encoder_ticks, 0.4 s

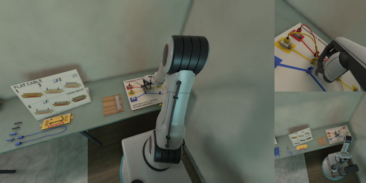R joints 21 22 127 -58 -16 48, 589 -131 837, 4 -2 -100, 100 1 4, 0, tips 25 57 155, 27 74 157, 9 64 89, -14 60 80, -31 59 72. Torso joints 518. Base. Camera 13 134 1580, 59 -18 -78, -29 -96 0
2286,2297,3494,1387,1866,2593,0,25,57,155,27,74,157,9,64,89,-14,60,80,-31,59,72,518,0,0,2048

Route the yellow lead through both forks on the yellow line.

2259,2286,3530,1764,1850,2218,0,26,65,151,29,66,153,9,64,89,-14,61,79,-30,59,72,518,0,0,2048
